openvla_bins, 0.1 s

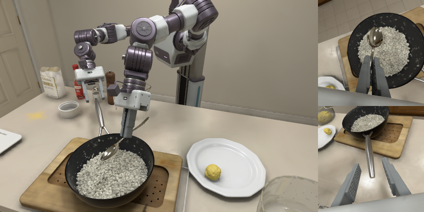R -252 -25 806, 30 90 -32, -92 19 -33, 50. L -95 93 573, -16 99 -2, -70 -10 71, 6. Camera 544, 3 -85 -52

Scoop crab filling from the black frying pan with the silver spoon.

129 133 127 128 128 128 122 129 128 128 128 128 128 0
